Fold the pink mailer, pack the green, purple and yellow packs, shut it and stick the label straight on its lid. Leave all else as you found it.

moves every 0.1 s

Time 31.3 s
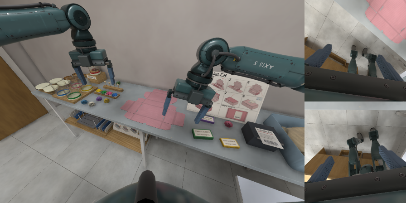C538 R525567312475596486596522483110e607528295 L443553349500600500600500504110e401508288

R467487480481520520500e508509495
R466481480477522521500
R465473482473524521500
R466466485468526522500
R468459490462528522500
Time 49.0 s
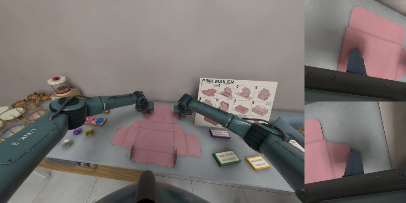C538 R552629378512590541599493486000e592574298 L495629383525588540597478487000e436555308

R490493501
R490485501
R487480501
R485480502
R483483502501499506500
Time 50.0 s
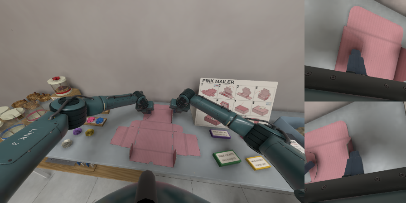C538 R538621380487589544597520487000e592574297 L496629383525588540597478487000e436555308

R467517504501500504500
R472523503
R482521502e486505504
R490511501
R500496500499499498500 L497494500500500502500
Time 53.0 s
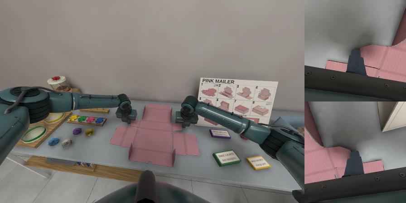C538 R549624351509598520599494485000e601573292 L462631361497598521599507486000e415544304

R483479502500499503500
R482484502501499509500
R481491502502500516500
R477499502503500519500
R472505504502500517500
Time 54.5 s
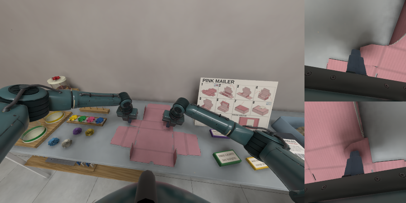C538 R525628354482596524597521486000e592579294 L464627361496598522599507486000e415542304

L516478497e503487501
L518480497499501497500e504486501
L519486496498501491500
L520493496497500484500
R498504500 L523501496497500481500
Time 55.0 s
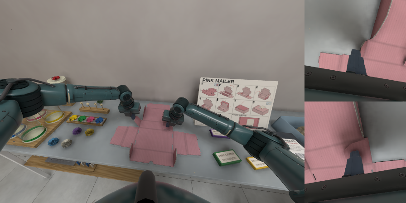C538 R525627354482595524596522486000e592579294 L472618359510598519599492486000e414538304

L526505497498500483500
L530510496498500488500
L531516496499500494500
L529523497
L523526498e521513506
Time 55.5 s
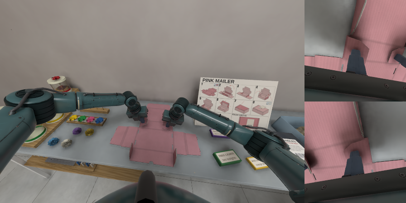C538 R525627354481595524596522486000e592579294 L487626357524595517597478486000e417546305

L513519499e513508503
R501502499 L504505500e504500501
R507489499499500496500 L493488501501500504500
R516475498498500491500 L484473502501500509500
R526464497499500487500 L474463504502500513500
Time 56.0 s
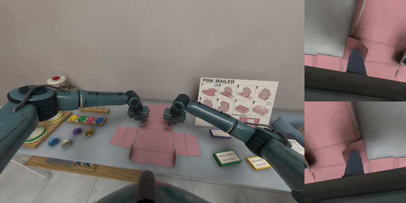C538 R529621353489597522598514486000e593577295 L485622357517597519598486486000e420544305

R529464496497500487533 L471464500502500513500
R518475497490499491500 L479471478502500509500e482471492
R504487499483499497500 L490479453502500504500e476471488
R495493499480500500500 L493488439503500502500e474477486
R495494499481500500500 L492495436503500501500
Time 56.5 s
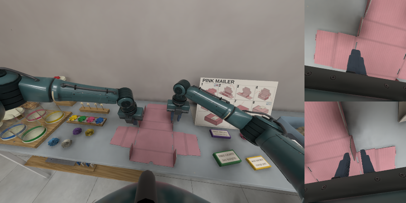C538 R534612352498600499599501485031e589569301 L477610339506597524599498485000e410529301

R496497499488499500500 L491500435502500501500
L490501435502500501500
L491501435503500501500
L491505436503500500500e490502494
L493522447502500500500e501515502
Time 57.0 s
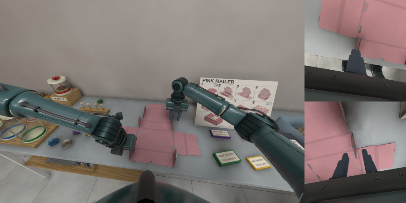C538 R533611352498600492599500486033e585568303 L472611306505595529599499485000e401528296

L495535460502500501500e508527509
L498528478
L500511492
hold
L500500500
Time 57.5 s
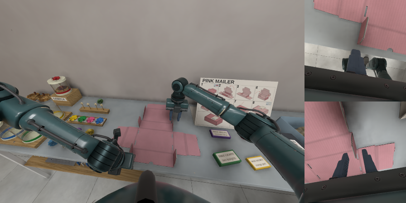C538 R533611352498600492599500486033e585568303 L472620298504595531599500485000e403536298

R500501501498500500485
R501508502492501501500 L501501500
R501514503486501502500 L501502501
R501518504483500502500 L501503502
R500518504483500502500 L501503502
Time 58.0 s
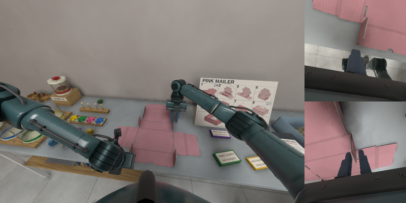C538 R534617353496596472599500485018e578568306 L472621298504595530599500485000e403536298

R500518504483500502500 L502503501
R500517503484500502482 L502503501
R501511502490500501500 L502503501
L501502501
R501502500 L502502501
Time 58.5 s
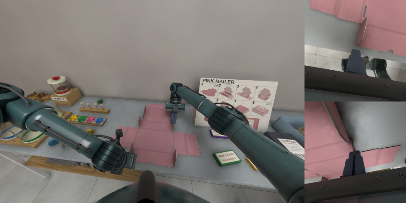C538 R534623354493589455599500486002e563566309 L473622299504595530599500485000e405538299

R501504500 L502502502
L501502504
L501501507
L502498509
L502494510
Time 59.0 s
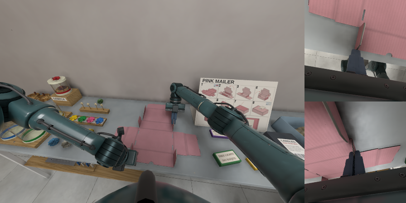C538 R534623355493589455599500485002e563566310 L474623302504595530599500485000e405538299

L502490511
L501488513
L502487516
L502487519e499487498
L503489522e501488499
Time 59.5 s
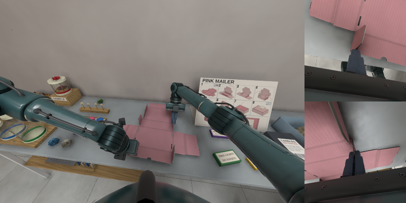C538 R534623355493589455599500483002e563566310 L474617308504595530599500485000e404532298

L504492525e501492500
L504495526e502494501
L504497527e505496502
L504499526
L504501524
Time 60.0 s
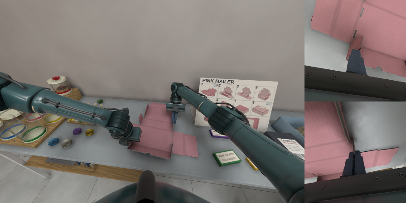C538 R534623355493589455598499482003e563566310 L476614321504595530599500485000e406529299

L504504522
L503507521
L502511519
L501514516
L499514508
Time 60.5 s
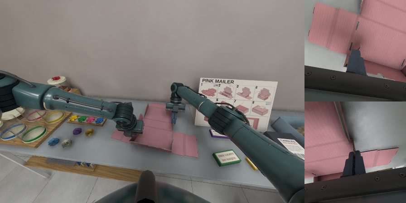C538 R534623355492589456598500483003e563566310 L478614330505595532599500485000e408530301

L497513502499500500500
hold
hold
R499502499503502500500 L495510502498502501500
R500499499507506499500 L494509506498504501500
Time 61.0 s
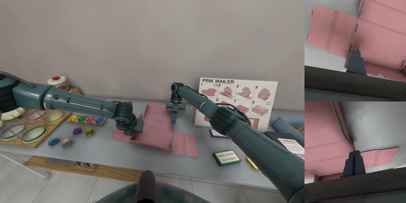C538 R534623355491590458598500479002e565566309 L478614332506595532598499483000e408531300

R500497497513505497500 L494509508498505501500e500500500
R499496495518502496500 L495509508499506501500
R499495494523501495500e541507486 L494508507499505501500
R499496493524500494500 L494508506499503500500
R499497493522500495500 L495506504
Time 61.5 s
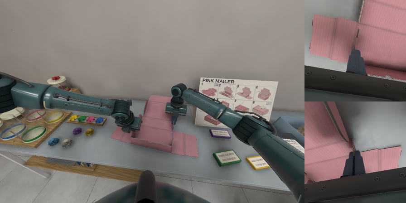C538 R533619352498600492597500476002e584571303 L476616336508595531597500475000e407530300

R499498495517500496500
R499499496514500497500
R499499496513500497500
R500500497509500498500
R500500499504500499500
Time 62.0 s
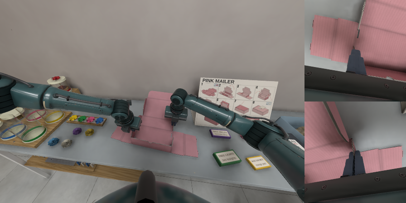C538 R533618349503599513597501476002e591572299 L475616336508595530597500475000e406531299

R500501501
hold
R500501501502500499500
R500501498509500497500
R499500495518500495500
R499500492523500495500
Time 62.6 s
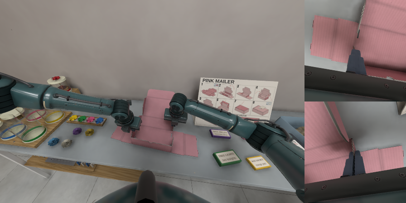C538 R532618348507596528597500476002e593573297 L475616336508595531597500475000e406531299

R499500491524500495500
R498501491524500494500
R498502491524500494500
R498502491523500495500e501508494
R498503491523500495500
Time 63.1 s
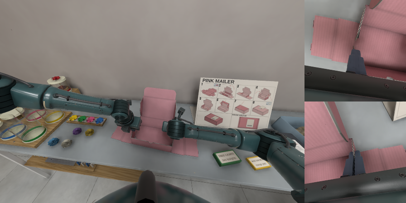C538 R531618342516574565597500476002e595577293 L475616336508595531597500475000e406531299

R498503493523500495500
R497503493522499495500
R497503494519499496500
R498503495515499496500
R498503497510500498500
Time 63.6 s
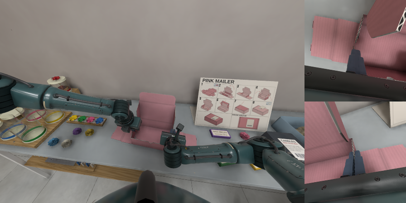C538 R530620339521548585597500476002e593584290 L475616336508595531597500475000e406531299

R499503499
R499505500
hold
hold
L497496498
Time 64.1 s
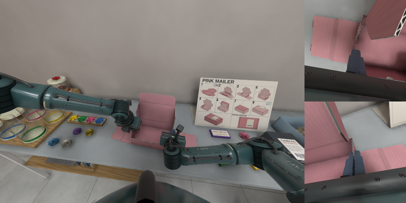C538 R530620339521548585597500476002e592584290 L475616336508595530597500475000e406531299

L491488498499501501500
L476488504499501501500
L461495510499500502500e475494483
L452502514498499502500e473498481
L453505515498500502500e476501482
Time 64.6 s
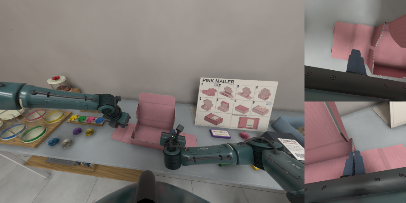C538 R530620339520547586597501477002e593584290 L458613340506596528597502475000e397528293

L456514517499500502500e482507487
L461522518499500502500e488511492
L464530518499500503500e495515498
L468531517499500502500e499515501
L480525511e501511502
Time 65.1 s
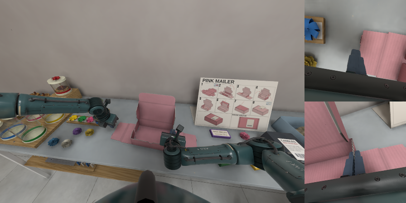C538 R530620339520548586597500477002e593584290 L439626349502596526597505475000e391534289

L493517504e501509502
L500512501500500501500e501511502
L501511501
L500508500
hold
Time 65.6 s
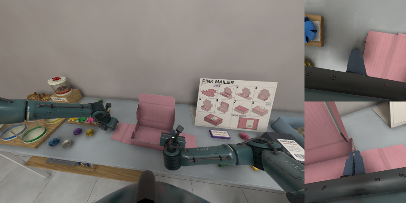C538 R530621339520548586597501477002e592585290 L439632349502596526597505475000e392539290

hold
L503501496500498500500
L506501491500496500500
L509501491
L509501495
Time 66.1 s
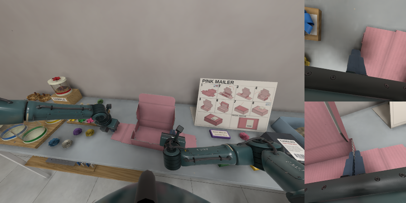C538 R530621339520547586597501477002e592585290 L441632347500596527597506478000e392539290

L507499498
L506495499
L507488499
L509482498
R500504500 L513479497502501498500
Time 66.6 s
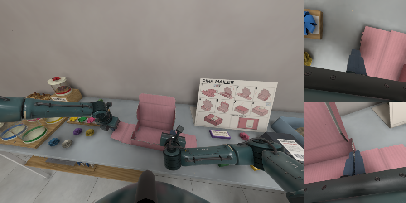C538 R530621339521548585597500476002e593585290 L442627346499596527597507479000e392537290

L517477497503501497500
L521480496503500490500
L523486496503500482500
L525497494503500479500e487508487
Re498502502 L527507494503500480500
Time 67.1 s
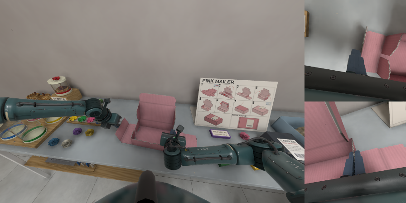C538 R530620339521548585597500476002e593584290 L453618344521592533597486479000e387535285

L520514496501499482500
L511519498500499484500
L504521499499500489500
R499504501502500499500 L502516500499500493500
L502507500
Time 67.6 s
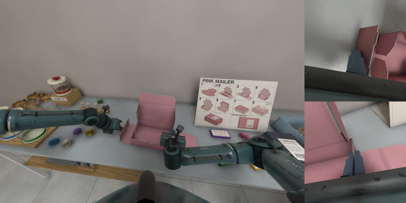C538 R530621339521548585597500476002e593584290 L456626343539586533592466480000e384543283

L502501500
L504494499500500499500
L507487499501500498500
L510483498502500498500
L512483498502500498510
